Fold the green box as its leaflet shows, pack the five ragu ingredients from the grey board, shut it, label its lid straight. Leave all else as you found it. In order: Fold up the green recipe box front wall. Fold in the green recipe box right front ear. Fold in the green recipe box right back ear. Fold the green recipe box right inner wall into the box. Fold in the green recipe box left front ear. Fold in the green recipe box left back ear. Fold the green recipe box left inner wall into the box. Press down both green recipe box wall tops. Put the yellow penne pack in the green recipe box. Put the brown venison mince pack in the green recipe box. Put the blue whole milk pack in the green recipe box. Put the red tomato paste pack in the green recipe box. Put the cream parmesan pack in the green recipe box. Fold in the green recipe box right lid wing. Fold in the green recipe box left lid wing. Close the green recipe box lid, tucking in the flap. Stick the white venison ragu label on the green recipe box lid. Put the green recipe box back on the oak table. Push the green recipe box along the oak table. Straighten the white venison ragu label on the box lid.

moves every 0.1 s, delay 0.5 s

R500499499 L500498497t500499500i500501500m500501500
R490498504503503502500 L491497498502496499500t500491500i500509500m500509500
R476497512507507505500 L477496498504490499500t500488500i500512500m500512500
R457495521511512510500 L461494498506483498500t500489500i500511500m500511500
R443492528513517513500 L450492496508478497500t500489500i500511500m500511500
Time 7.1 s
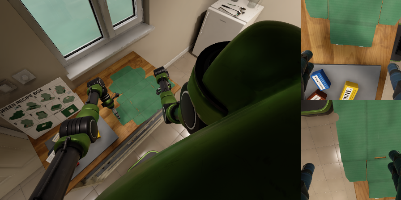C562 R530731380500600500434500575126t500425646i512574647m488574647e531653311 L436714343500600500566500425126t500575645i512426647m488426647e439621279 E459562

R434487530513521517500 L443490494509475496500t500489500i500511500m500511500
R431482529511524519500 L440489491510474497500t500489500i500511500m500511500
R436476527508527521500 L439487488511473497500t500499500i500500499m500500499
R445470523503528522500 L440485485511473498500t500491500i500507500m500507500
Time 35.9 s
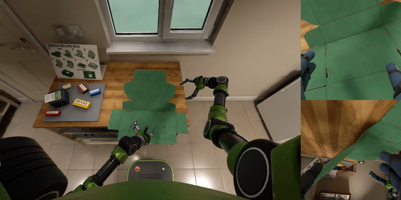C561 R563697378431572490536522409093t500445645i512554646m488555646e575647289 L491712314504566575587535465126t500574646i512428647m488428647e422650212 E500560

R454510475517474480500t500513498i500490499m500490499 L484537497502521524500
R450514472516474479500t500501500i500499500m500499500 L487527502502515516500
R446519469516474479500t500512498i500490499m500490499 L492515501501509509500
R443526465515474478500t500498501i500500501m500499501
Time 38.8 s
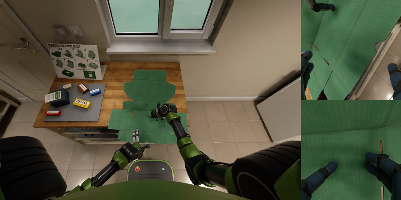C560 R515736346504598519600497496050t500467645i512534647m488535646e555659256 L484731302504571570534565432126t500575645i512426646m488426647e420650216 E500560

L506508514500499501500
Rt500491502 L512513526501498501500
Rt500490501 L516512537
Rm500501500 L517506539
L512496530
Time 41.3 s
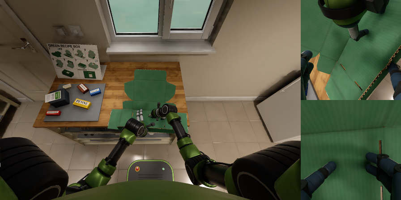C560 R515736346504598520600497495051t500465645i512534647m488533646e555659255 L490713332503571571534566433126t500577645i512426646m488426647e439658231 E500560

Rm500508501 L499502507500499500500
Rt500487502 L497498497498499500500
L494495490497500500500
Rt500486502 L489496485494500500500t500496501
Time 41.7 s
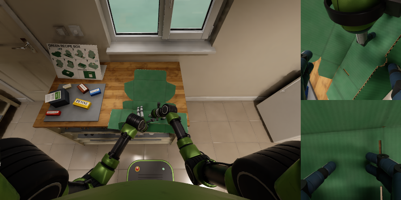C560 R515736346504598520600497495051t500465645i512534647m488533646e555659256 L490715338503571570534566433126t500575646i512426646m488426647e442659236 E500560

Rm500507502 L484500482491500501500t500498500
L480506482488500501500
Rt500486501 L479512483485500501500t500501500
L483520489482501502500t500502500
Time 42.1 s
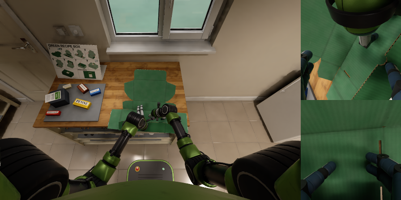C560 R515736346504598519600497495052t500465645i512534647m488535646e555659255 L490714338503573569535564431126t500571647i512426646m488426647e442659236 E500560

L488526494479501502500t500502500
Rm500506501 L493530498477503503500t500502499
L495532499476503503500
L499531498477505503500t500501499
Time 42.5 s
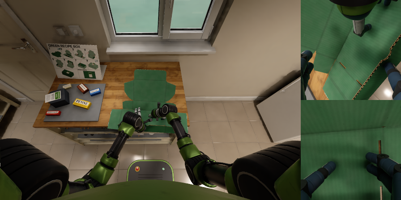C560 R515736346504598519600497495053t500465646i512534647m488535647e555659256 L484716332503581558534554423126t500571647i512426646m488426647e442659234 E500560

L501529498478505503500
L502526498481506503500t500501500
L502523499484505502500t500501500
L502521499487504502500
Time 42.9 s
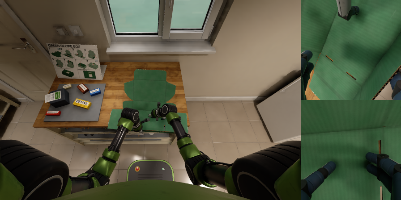C560 R515736346504598519600497495053t500465645i512534647m488535647e555659255 L482725330502592540531537412126t500574646i512426646m488426647e446659243 E500560

L502519500490503501500
L501518499
L500517498
L499516497
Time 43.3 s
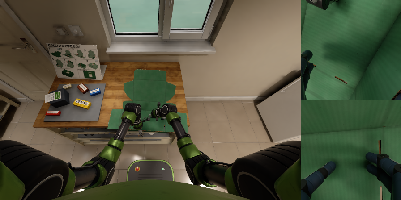C560 R515736346504598519600497495053t500465645i512534647m488535647e555659255 L482733328501598519524518405126t500576645i512426646m488426647e451659255 E500560

R500510497 L499514497
R500496498 L499513497t500499501
R499479498 Li500503501m500504501
R499455500t500489501m500502500 Li500505502m500505502
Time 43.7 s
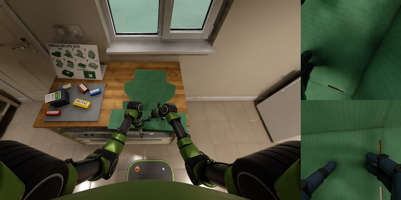C560 R515736346504598519600497495053t500465645i512534647m488535647e555659255 L483739327500599510522510403126t500576645i512425646m488425646e452658261 E500560

R503438501500500500500t500504500m500496499 Li500506503m500507503
R520444498500502508500t500511499m500495499 Li500507503m500507503
R540463495500504514500t500512499 Lt500500499m500508504
R560486489499506514500 Li500508503m500509504
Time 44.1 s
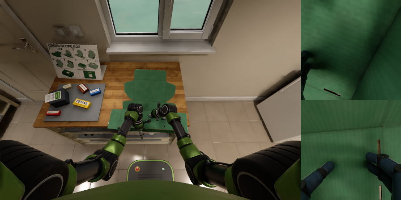C560 R515735345505598519600496495065t500454647i512534647m488539648e555659255 L483741327499599514522513403126t500575646i512422645m488421644e452658259 E500560

R572500483497506510500 Li500508504
R576508475495505505500m500499500 Li500508504m500510505
R575510468493504502500 Li500509504m500510505
R572509460492504501500 Lm500511505
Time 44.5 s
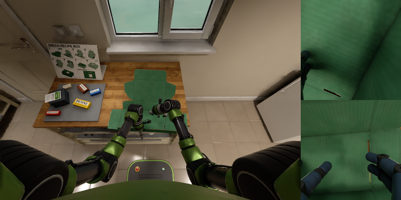C560 R520718345500598519600502494057t500461646i512534647m488536647e557659250 L483741327500599515522514403126t500575646i512423645m488422645e452658258 E500560

R569509453491503500500 Lt500501500i500510504
R563508446491501501500 Lm500512504
R553508441492498503500 Li500510504
R531510439497492507500 Lm500512504
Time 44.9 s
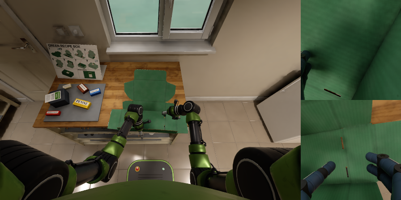C560 R546719337491599514599511487053t500464646i512534647m488535647e557659242 L483741327499599515522515404126t500575645i512424646m488423646e452658258 E500560

R506513444504485510500 Li500510503m500513504
R478515462512479512500 Li500511503
R459516482517477512500 Lt500499500
R454513500519478511500 Lm500513505
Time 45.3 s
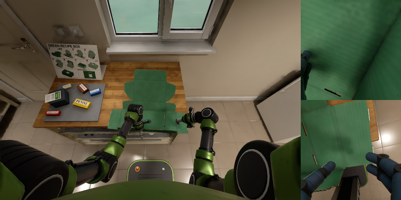C560 R564721322489599507598512485053t500464646i512534647m488535647e554659237 L483741327499599515522515404126t500576645i512424646m488424646e452658258 E500560

R460510510517482510500 Li500511504
R474506511512489507500
R487503507506494504500 Lm500514505
R495501503
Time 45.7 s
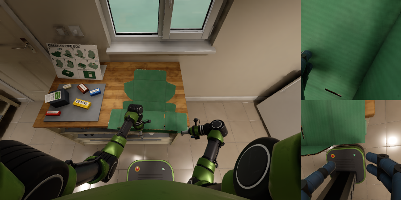C560 R560726308474595514596525509053t500464646i512534647m488535647e548658231 L483741327499599515522515404126t500575645i512425646m488425646e452658258 E500560

hold
Lm500515505
hold
Lt500500501i500511505
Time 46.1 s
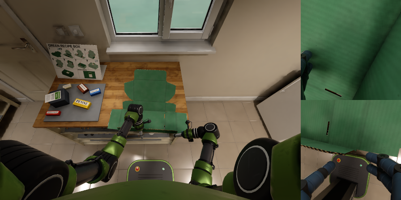C560 R551728311465591522592530525053t500464646i512534647m488535647e549658230 L483741327499599515522515404126t500575645i512425646m488425646e452658258 E500560

hold
R500501502 Li500512505
Lm500516505
Li500512504
hold
Lm500516506
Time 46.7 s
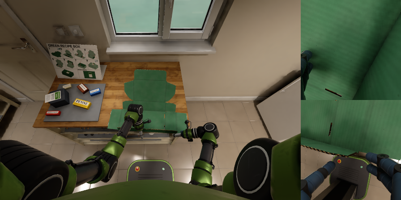C560 R551728311464591522592530525053t500464646i512534647m488535647e550658230 L483741327499599516522515404126t500575646i512425647m488425646e452658258 E500560

Lt500500499
hold
R499500508 Lt500501499m500516505
R500500521500501500500
R499499533 Li500512503
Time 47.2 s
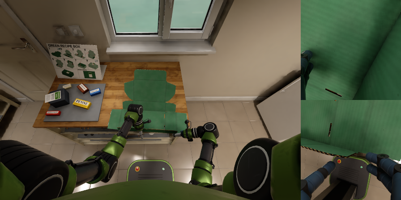C560 R551728312464591522592530525053t500464646i512534647m488535647e550658230 L483741327499599516522516404126t500575646i512426647m488426646e452658258 E500560

R496499539
R490499539500501500500 Li500511503
R483498537
R476498532
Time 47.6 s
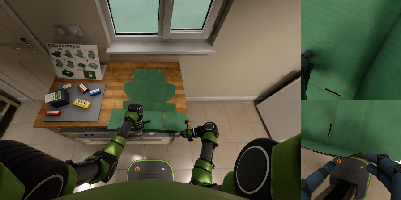C560 R551728314464591522592530525053t500464646i512534647m488535647e551658232 L483741327499599516522516404126t500575645i512426647m488426647e452658258 E500560

R469498526 Lt500499500
R465499518
R463500510
R463500501 Li500510503
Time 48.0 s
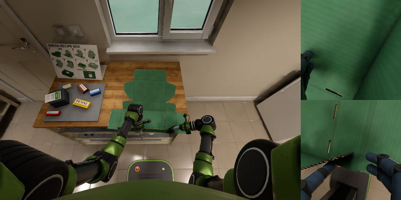C560 R549728325465591523592530524053t500464646i512534647m488535647e555659240 L483741327499599516522516404126t500576645i512427647m488426647e452658258 E500560

R464500494
R467500488
R471501484 Lt500501501i500509504
R479501485
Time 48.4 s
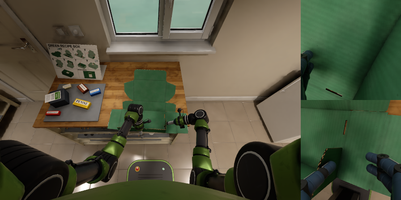C560 R538727332465591523592530524052t500465646i512534647m488535647e557659243 L483741327499599516522516404126t500575645i512427647m488426647e452658258 E500560

hold
R501500500 Lm500516504
R513500510t500499500 Lt500499500
R523499515
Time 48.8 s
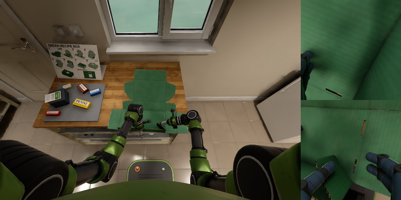C560 R527727329465591523592530524052t500465646i512534647m488535647e557659238 L483741327499599516522516404126t500576645i512426647m488426647e452658258 E500560

R530500515t500499499 Lm500516505
R534500511
R535500506 Lt500500499
R534500499
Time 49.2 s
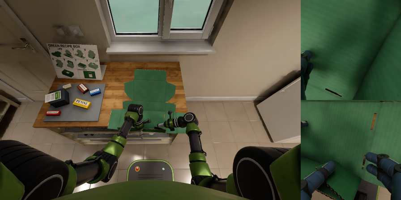C560 R527727329465591523592530524053t500465646i512534647m488535647e557659237 L483741327499599516522516404126t500575646i512426647m488426646e452658258 E500560

R532500494t500500501
R531496494503496496500 Lm500516506
R530488500509489490500 Li500511503
R530480507514482485500t500501500
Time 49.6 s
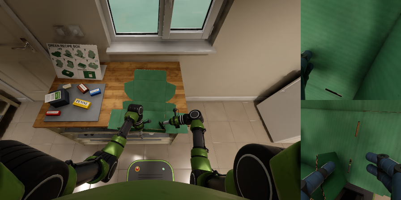C560 R538727332464590523592530524053t500464645i512534647m488535647e557659242 L483741327499599516522516404126t500575646i512426647m488426646e452658258 E500560

R530475512517478482500
R529476515517477481500 Lm500517505
R526480519516476481500
R522488525514475483500
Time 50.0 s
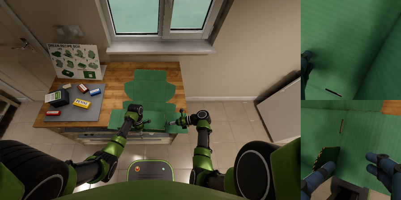C560 R548725331467591526592524531053t500464646i512534647m488535647e557659243 L483741327499599516522515404126t500575645i512426647m488426646e452658258 E500560

R516498534510473484500 Lt500500501
R510510544506471485500
R504521553502470486500 Li500510504
R499529560499469487500
